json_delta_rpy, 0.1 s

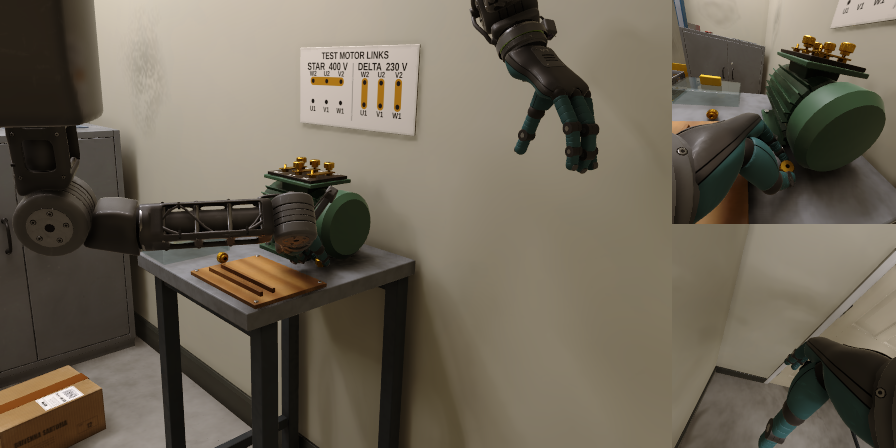R 629 -67 277, 3 3 -100, -7 -100 -3, 96, tips 15 -12 123, 21 106 124, 4 106 125, -13 107 122. L 502 364 15, 68 18 -71, 25 -97 -1, 7, tips 15 -31 124, 15 -61 125, 7 -44 70, -10 -40 62. Base. Camera 31 -580 370, 46 85 -26, 88 -47 2

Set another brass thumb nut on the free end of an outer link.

{"left": {"position": {"x": -5.4, "y": -1.3, "z": 5.6}, "grip": 0.00, "middle": {"middle_x": 0.0, "middle_y": -0.1, "middle_z": -1.7}, "ring": {"ring_x": 0.0, "ring_y": 0.1, "ring_z": -1.4}}}
